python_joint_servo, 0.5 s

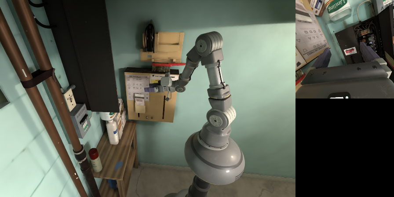R joints -4 19 -11 140 -46 -64 29, 518 90 1455, 81 55 -22, -52 84 18, 92. Torso joints 486. Camera -199 672 1973, 65 -52 -55, -62 -78 0
arm.servo_j([-0.077, 0.334, -0.199, 2.442, -0.804, -1.117, 0.506])
arm.gripper.move(0.092)
torso.move(0.486)

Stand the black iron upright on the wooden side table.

arm.servo_j([0.095, 0.136, -0.301, 2.264, -1.266, -1.091, 0.886])
arm.gripper.move(0.052)
